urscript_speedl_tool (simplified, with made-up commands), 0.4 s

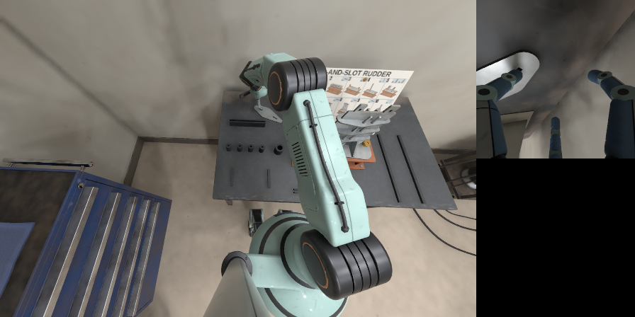R 137 694 650, 34 87 37, 17 -44 88, 114, tips 0 -66 146, 56 32 147, -57 32 146. Base. Camera 1500, 0 93 37, 100 0 0

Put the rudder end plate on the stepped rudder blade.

speedl(in_tool([0.062, -0.028, -0.032, 0.00, 0.00, 0.00]), a=5)
rq_move(48)
set_thumb([0.000, 0.000, 0.000])
set_index([0.000, 0.000, 0.000])
set_middle([0.000, 0.000, 0.000])
set_base([0.000, 0.000, 0.000])
